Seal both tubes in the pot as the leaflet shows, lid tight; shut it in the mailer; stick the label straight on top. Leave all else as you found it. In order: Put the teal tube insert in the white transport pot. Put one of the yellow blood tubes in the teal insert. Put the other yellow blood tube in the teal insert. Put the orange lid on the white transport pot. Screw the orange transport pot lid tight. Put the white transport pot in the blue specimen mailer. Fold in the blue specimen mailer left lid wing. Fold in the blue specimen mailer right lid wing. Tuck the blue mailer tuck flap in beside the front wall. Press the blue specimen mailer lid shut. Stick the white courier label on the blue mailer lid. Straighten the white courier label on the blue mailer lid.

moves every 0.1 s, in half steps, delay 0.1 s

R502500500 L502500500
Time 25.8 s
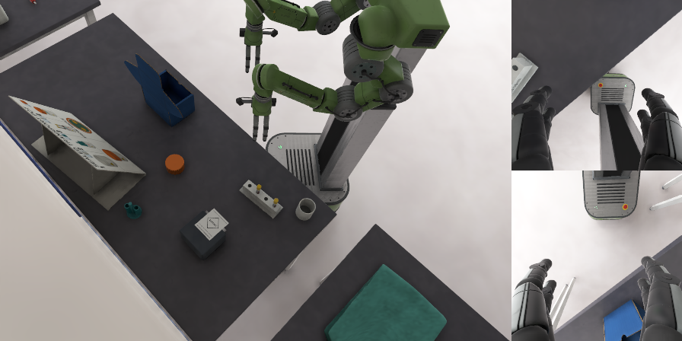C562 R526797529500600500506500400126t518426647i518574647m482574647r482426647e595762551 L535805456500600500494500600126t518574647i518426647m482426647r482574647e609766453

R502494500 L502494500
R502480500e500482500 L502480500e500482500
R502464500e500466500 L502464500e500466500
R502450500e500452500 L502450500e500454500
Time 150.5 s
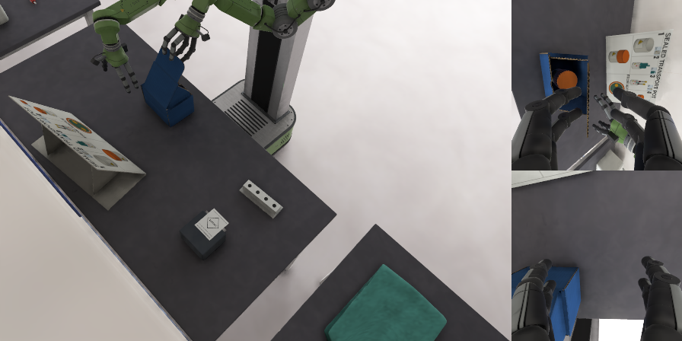C562 R400808500499600492428505570126t518426647i518574647m482574646r482426646e451738564 L456772499454574451448433447045t519531646i518470646m482470646r482530646e554759539

hold
R500500500
L502500498
R502500500
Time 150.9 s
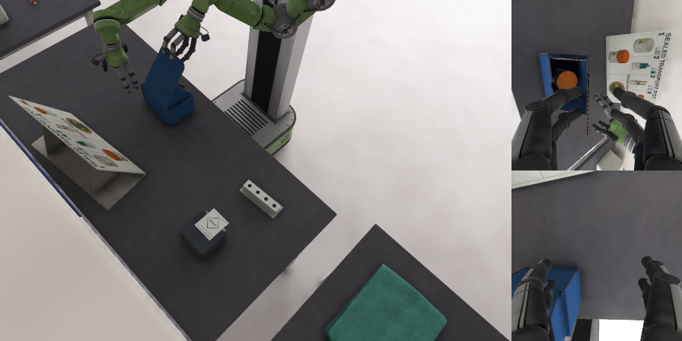C562 R400809500499600492428505570126t518426647i518574647m482574646r482426646e451738564 L456772499454574451448433447045t519531646i518470646m482470646r482530646e554759539

hold
hold
L502502502
L505520505500502500500
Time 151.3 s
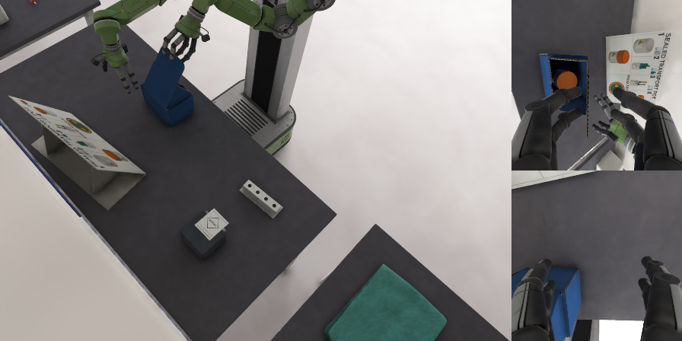C562 R400809500498600491428505570126t518426647i518574647m482574646r482426646e451738564 L456772499454574451448433447045t519531646i518470646m482470646r482530646e554759538

L512538509500504500500
L526546522500504500500
R504498499 L539548535
R514508493 L544552541
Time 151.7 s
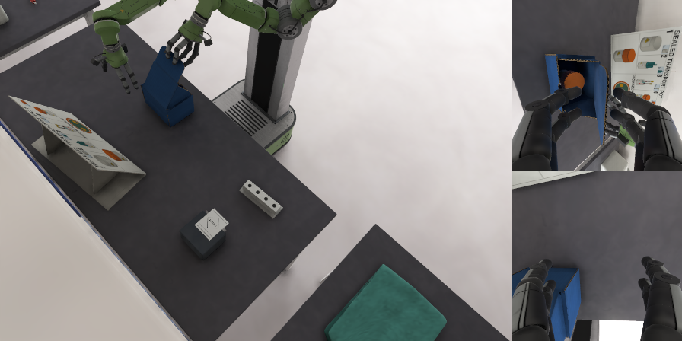C562 R400809500499600492428505570126t518426647i518574647m482574646r482426646e451738564 L459780502453574452447433448045t519531646i518470646m482470646r482530646e559760539

R526518485 L544556541
R538532476500502500500 L539560537
R544538467498502500500 L534566532t500499500
R547544463 L529570527r500500501
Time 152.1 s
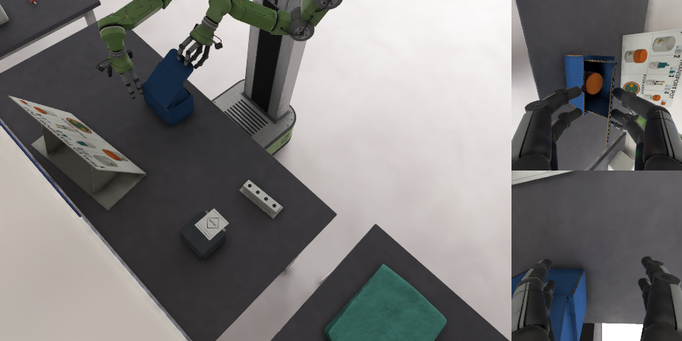C562 R404812497498600492429505570126t518426647i518574647m482574646r482426646e453739562 L466790509453574452447433448046t519531647i518470646m482470646r482531646e571761539

R547540465498502500500 L525572524
R541534474 L520574521
R533524483 L515574516r500499500
R524514495 L510570510
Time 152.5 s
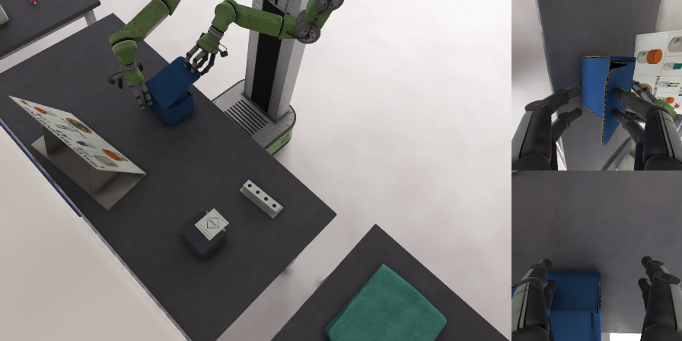C562 R414822489499600491430505571126t518426647i518574647m482574646r482426646e456740558 L472807514453574452447433448045t519531647i518470646m482470646r482531647e578762538

R519506506 L505564505t499499500
L496558499r500499500
L490552492
L485544486r500498500
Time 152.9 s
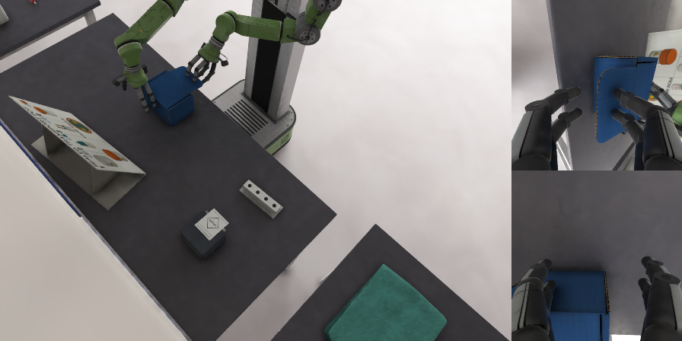C562 R417823490499600491430506571126t518426647i518574647m482574646r482426646e458742559 L472819514453574452447433448044t518530647i518470646m482470646r482531647e578764538

L486538482t501501500
R502500502500500500500 L490522488
L498510498
L515500514505500495500
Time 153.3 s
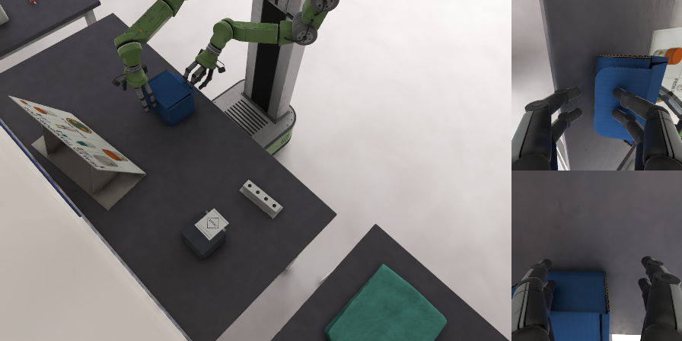C562 R417823490499600491430506571126t518426647i518574647m482574646r482426646e458742559 L469825512452573452448432448045t519530646i518470646m482470646r482532646e575765539

L529492527508500492500
L541478538511500488500r500497500
L544466543514500485500
L537450537519500480500
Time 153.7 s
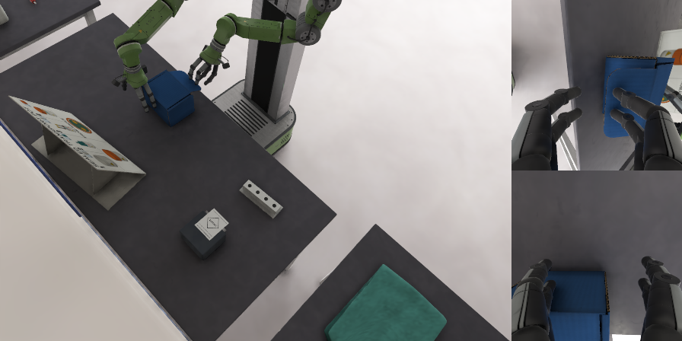C562 R417823490499600491430506571126t518426647i518574647m482574646r482426646e458742559 L476823517456579457444438445045t519531646i518470646m482470646r482529647e579764538

Rr500501501 L525438526524500475500r500501500
L514436518525500473500
L508444512521500478500
Rr500501500 L503464507513500487500r500501500
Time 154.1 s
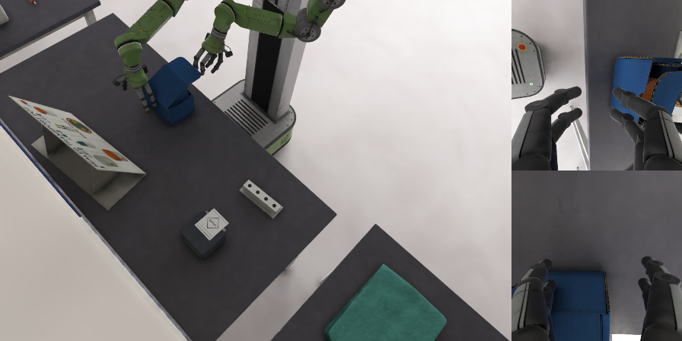C562 R417823490499600491430506571126t518426647i518574647m482574646r482426647e458742559 L481812523470590470436457436045t519531646i518470646m482470646r482530647e577761538

hold
L502494502
Rr500499500
hold
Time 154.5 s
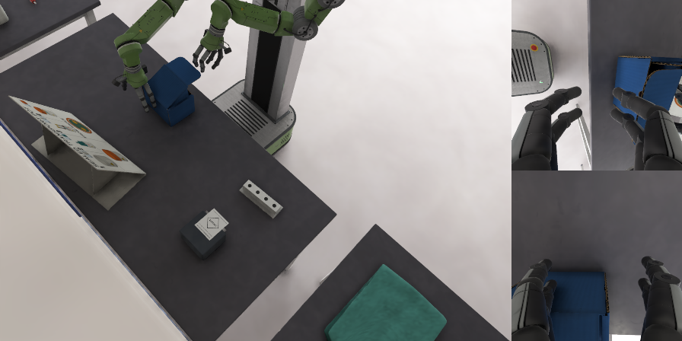C562 R417823490499600491430506571126t518426647i518574647m482574646r482427647e458742559 L481809523473593474434462435045t519531646i518470646m482470646r482530647e574760539

hold
R502498502
Rr500500499 L501498504
hold
L502498502
hold
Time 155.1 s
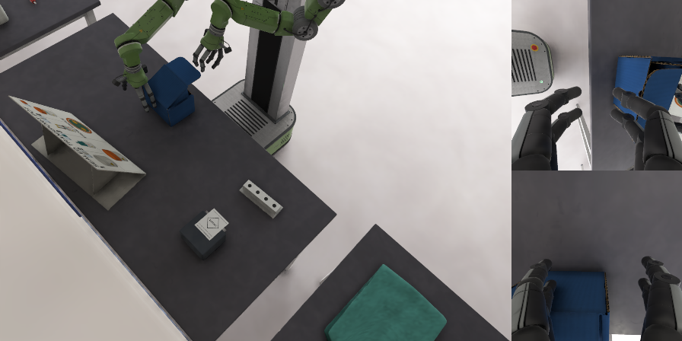C562 R417823490499600491430506571126t518426647i518574647m482574646r482427647e458743559 L481809523473593474434462435045t519531646i518470646m482470646r482530647e574760539

hold
Rr500499500 L490492490501500496500
L480488479503502495500
L473490473
L473496473502500498500
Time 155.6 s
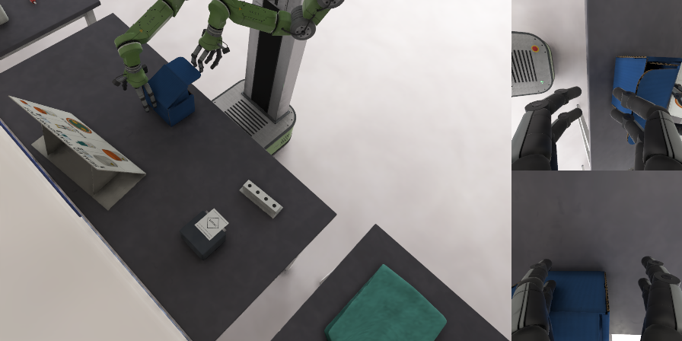C562 R417823490499600491430506571126t518426647i518574647m482574646r482426646e458743559 L480808522475593474434464435045t519531646i518470646m482470646r482530647e571760540

L472500471
L470502471498500502500r500505501
L467506466495500503500r500507501
L463508463495498503500r500508501
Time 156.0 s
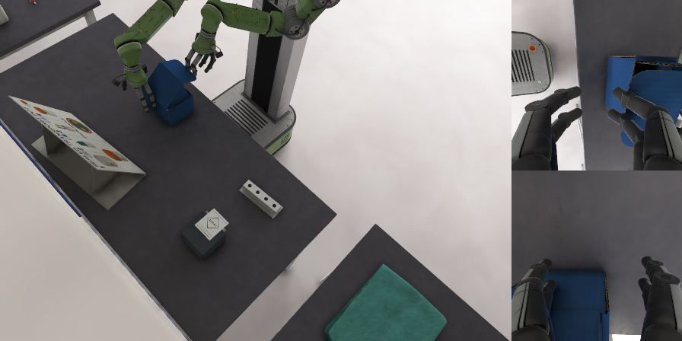C562 R417823490499600491430506572126t518426647i518574647m482574646r482426646e458742559 L473807516475594476433465435045t519531646i518470646m482470646r482525646e564760540

L462508461495498505500r500509501
L461508463495500505500r500508501
L465508465495500505500r500507501
L470506471
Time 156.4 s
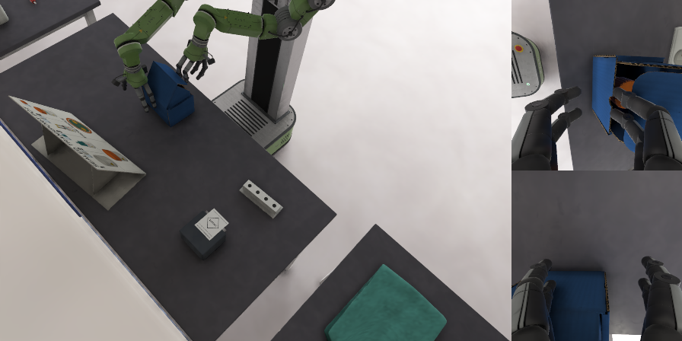C562 R417823490499600491430506572126t518426647i518574647m482574646r482426646e458742559 L465809507473592473434461436045t519531646i518470646m482470646r482530647e557762539

L483504484
L497498497
L517496516497500503500
L532496532495500505500r500503500
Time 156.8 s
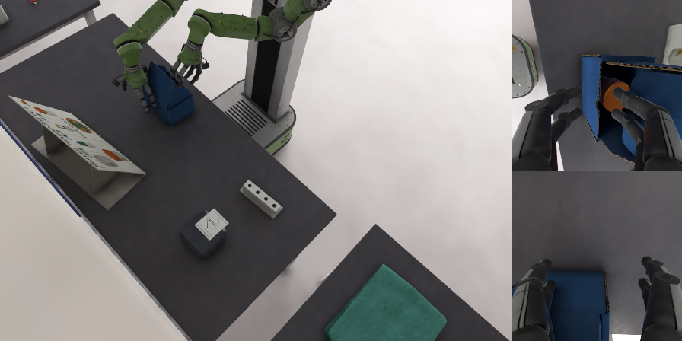C562 R417823490499600491430506571126t518426647i518574647m482574646r482426646e458742559 L461810503472592471434460436045t519531646i518470646m482470646r482532647e554762538

L545496545494500507500
L549488548492500508500r500500499
L539462537487500511500r500499500
L522434521484500517500r500498500e546496498
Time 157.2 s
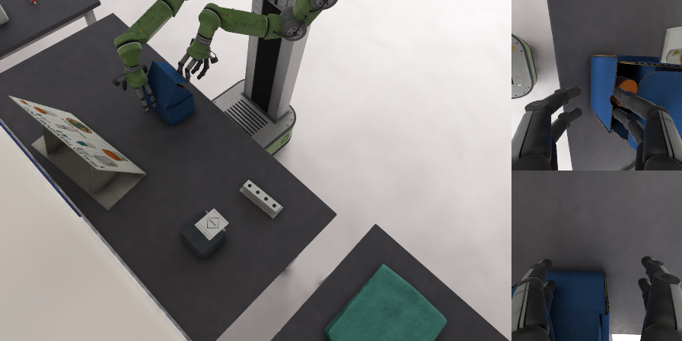C562 R417823490499600491430506571126t518426647i518574647m482574646r482426646e458743559 L469809511467589467437454438045t519531646i518470646m482470646r482534647e565762540

L508414510483500519500r500497500e532496495
Rr500501501 L503412505482500518500r500497500e520496494
L500422502484500515500
L500440500487500511500
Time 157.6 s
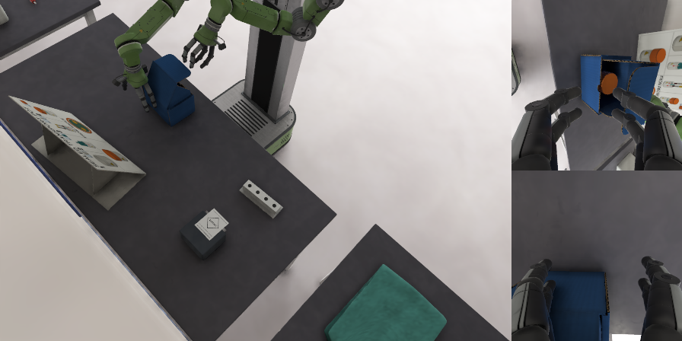C562 R417823490499600491430506571126t518426647i518574647m482574646r482426646e458743559 L471793513457579457443439444045t519531646i518470646m482470646r482532647e573761539

L500466500492500506500
Rr500500499
hold
hold
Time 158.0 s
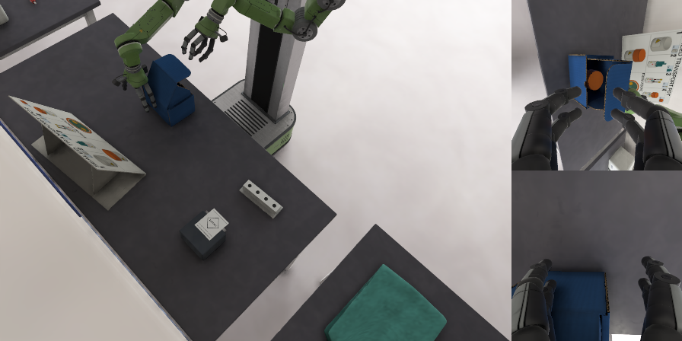C562 R417823490499600491430506571126t518426647i518574647m482574646r482427647e459743559 L471785513452574453447433448045t519531646i518470646m482470646r482531647e574760538

hold
Rr500499500 L487490487
L472482471
L455478455
L450480450
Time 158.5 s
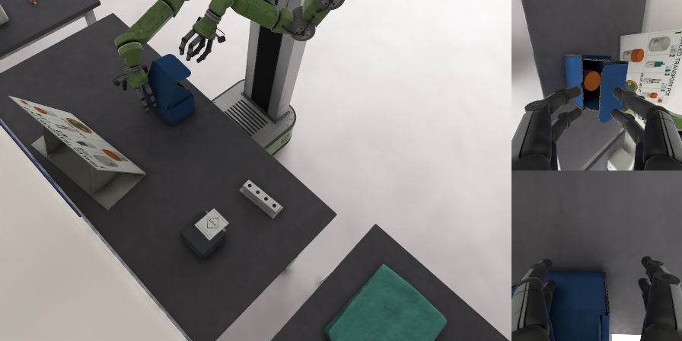C562 R417823490499600491430506571126t518426647i518574647m482574646r482426646e459743559 L468783510453574453447433448045t519531646i518470646m482470646r482531647e571760539

L453492453500502502500
L463508463
L480526481
L495536497
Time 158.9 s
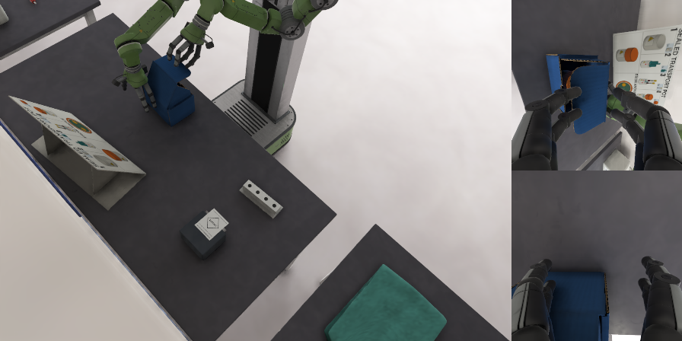C562 R417823490499600491430506571126t518426647i518574647m482574646r482426646e459743559 L458782500452574454446433448045t519531646i518470646m482470646r482531647e561761539

L503542503
L502542500
L495540495
L490538490
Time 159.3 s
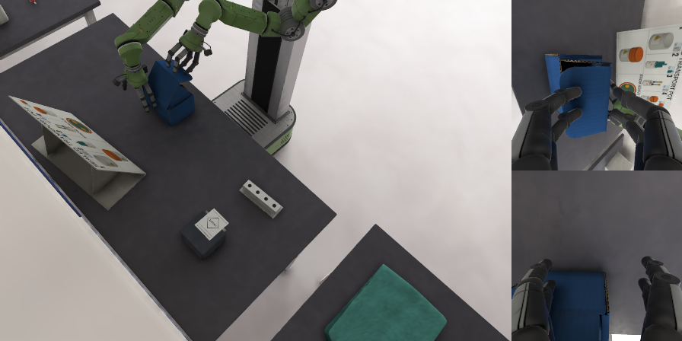C562 R417823490499600491430506571126t518426647i518574647m482574646r482426646e459743559 L457790500452574453447433449045t519531646i518470646m482470646r482531647e562762539

L483532484
L481528483
L490530492
L503534503
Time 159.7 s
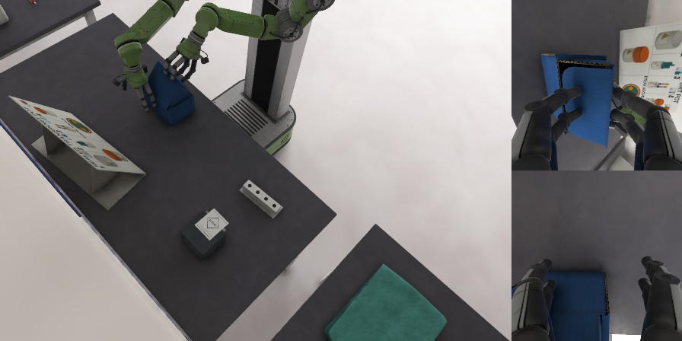C562 R417823490499600491430506571126t518426647i518574647m482574646r482426646e459743559 L454797497452574453446433449046t519531646i518469646m482470646r482531647e559764539

L515532514m500500501
L524526522i500500501
L525526524
L523528524i500501500
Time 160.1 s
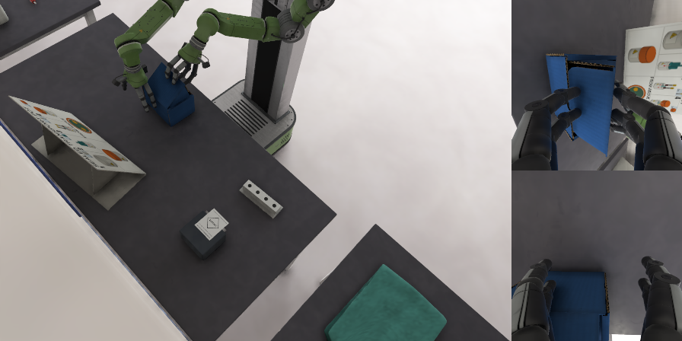C562 R417823490499600491430506571126t518426647i518574647m482574646r482426646e459743559 L456804498452574453447433449047t519531647i518469647m482469647r482532647e562765540

L516534518
L512538511t499498500r500498500
L507540506
L503540503
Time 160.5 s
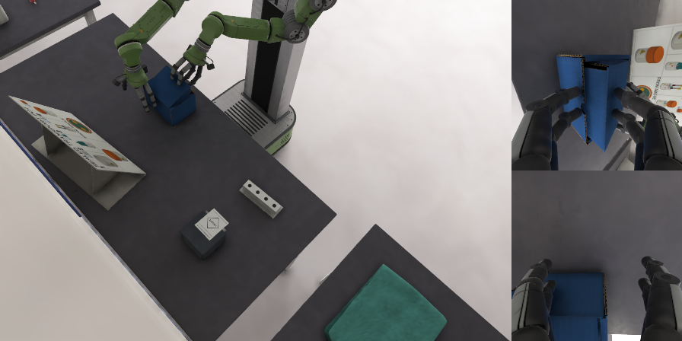C562 R417823490499600491430506571126t518426647i518574647m482574646r482426646e459743559 L460810502452574453447433449046t519531647i518470647m482469647r482532647e566765540

L502532502t500499500r500498499
L502522502
L500510500
L500504500
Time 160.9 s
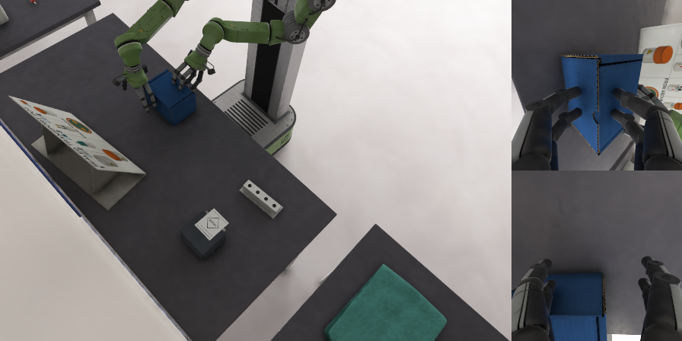C562 R417823490499600491430506571126t518426647i518574647m482574646r482426646e459743559 L460817502452574453447433449044t518530647i518470647m482469647r482530646e567766540

hold
hold
R501482496500496500500t501505500i500495500m500494500r500505500 L511486513500496500500i500505500m500506500r500501501
R499462494500494500500 L521470523500494500500
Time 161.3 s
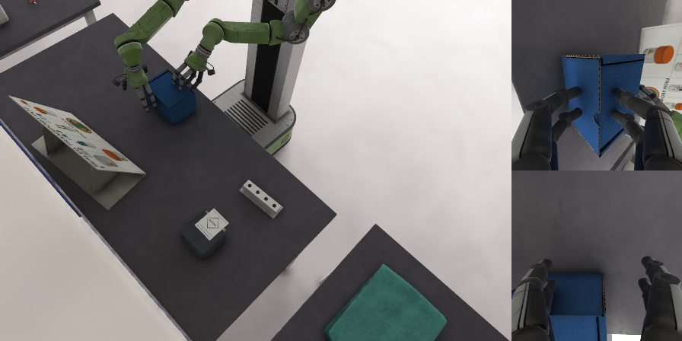C562 R417823490499600491430506571126t518426647i518574647m482574646r482426646e459743559 L460818502452574453447433449044t518530647i518470647m482469647r482530646e567766540

R497440497i500496500m500495500r500505500 L532454524504486499500i500505500m500506499
R494426509t500503500i500496500m500495500r500505500 L538450513513476499500t500499500i500501500m500502500r500498500
R486416524502500498500t500503500i500496500m500495500r500505500 L533442473525460508500t500490498i500513496m500513496r500485496
R481414537504500499500t500503500i500496500m500495500r500504500 L522440431535446516500t500498500i500502500m500502500r500497500
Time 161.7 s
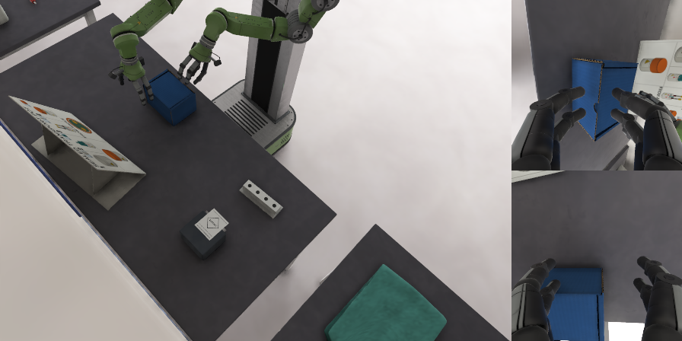C562 R416810490499600490428506569118t519432647i518567647m482565647r482434647e459741560 L467809505458577452454436438038t518529647i518475647m482476647r482530647e570764540

R474418552506500499500t500503500i500496500m500495500r500504500e491468521 L507444403538440521500t500496500i500501500r500496500e476496505
R472420561509500498500t500503500i500496500m500495500r500504500e489468522 L499450395537440525500t500496499i500505499m500505499r500494499e442498493
R471422567511500498500t500503500i500496500m500495500r500504500e492482510 L498456391535442526500t500486495i500519493m500520492r500480493e438494482
R473426564511500498500t500503500i500496500m500495500r500504500 L502460390533442528500t501500500i500501500m500501500r500499500
